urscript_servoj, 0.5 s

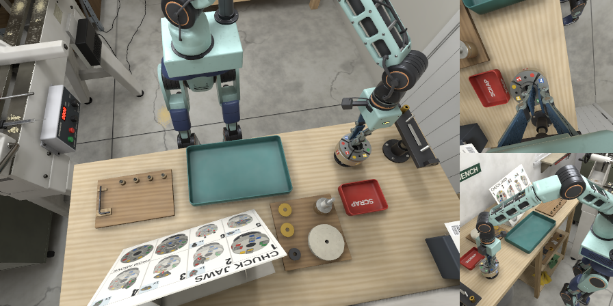R joints -60 49 -19 76 17 54 128, 443 464 106, 6 4 -100, -100 0 -6, 9. Torso joints 415. Base. Camera 742 29 809, -41 5 -91, 16 99 -2
servoj([-1.0519, 0.8551, -0.3331, 1.3190, 0.2884, 0.9376, 2.2382])
rq_move(239)
set_torso([0.415])
set_base([0.000, 0.000, 0.0000])

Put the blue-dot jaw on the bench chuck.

servoj([-1.0288, 0.9212, -0.3289, 1.1936, 0.2832, 1.0673, 2.2495])
rq_move(255)
set_base([0.000, 0.000, -0.0001])
